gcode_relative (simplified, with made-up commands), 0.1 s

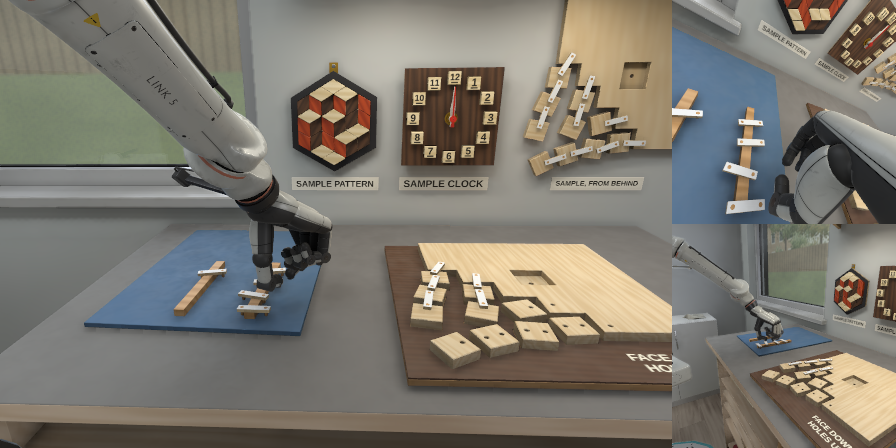R 511 -295 56, 1 1 -100, 65 -76 0, 6, tips 24 47 155, 25 87 157, 9 62 105, -14 57 94, -30 56 84. Base. Camera -145 -185 389, 90 -28 -32, -30 -95 -1

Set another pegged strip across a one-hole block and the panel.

G91 G1 X7.0 Y14.8 Z-2.0 A-0.3 B0.2 C3.6 S6.1
